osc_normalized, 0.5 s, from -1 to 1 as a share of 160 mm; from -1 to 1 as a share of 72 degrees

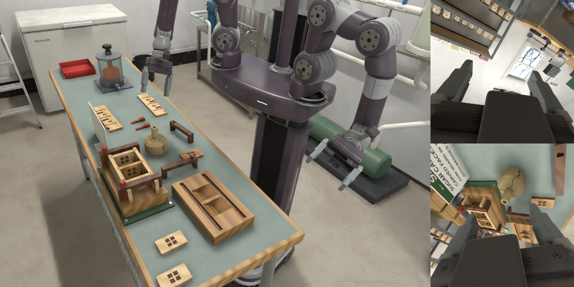R 307 -322 216, 45 25 -86, -88 30 -38, 86. L 314 403 257, 100 2 -7, -4 94 -33, 94. Base. Camera 982 615 782, -60 -55 -58, -69 72 3

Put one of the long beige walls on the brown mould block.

[0.263, -0.578, -0.429, -0.268, 0.188, -0.020, -0.83, 0.000, 0.000, 0.000, 0.000, 0.000, 0.000, -1.00, 0.000, 0.000, 0.000]
